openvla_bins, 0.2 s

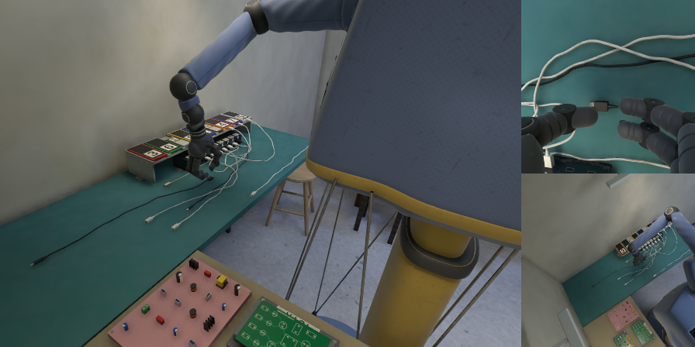R -214 -5 1167, 8 77 63, -62 53 -57, 23, tips 0 -23 159, 15 22 160, -15 22 160. Base. Camera 629, 5 -87 -49

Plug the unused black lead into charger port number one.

127 125 129 123 153 146 39 128 128 128 128 128 128 128 128 128 128 128 128
